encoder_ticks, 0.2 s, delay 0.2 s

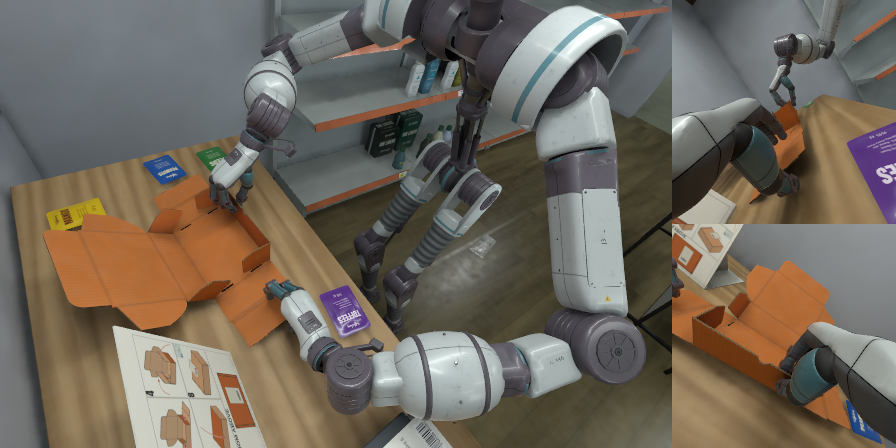R joints 52 52 -54 127 25 -76 57, 587 -160 875, 2 0 -100, 99 12 2, 0, tips 22 47 151, 30 64 153, 6 64 154. L joints 42 50 -41 94 127 -55 -87, 596 156 827, 6 -58 -81, -9 81 -58, 68, tips 21 -14 154, 30 -102 155, 6 -102 154. Torso joints 502. Base. Camera 804 499 1562, -46 -51 -73, -83 54 14
2643,2640,1433,3499,2332,1182,2695,0,22,47,151,30,64,153,6,64,154,2527,2618,1585,3120,3487,1425,1058,68,21,-14,154,30,-102,155,6,-102,154,502,0,0,2048

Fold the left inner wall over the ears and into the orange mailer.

2647,2637,1436,3500,2337,1175,2693,0,24,68,143,29,49,146,7,55,149,2544,2602,1562,3135,3472,1453,1077,69,22,-13,154,30,-102,155,6,-103,154,502,0,0,2048
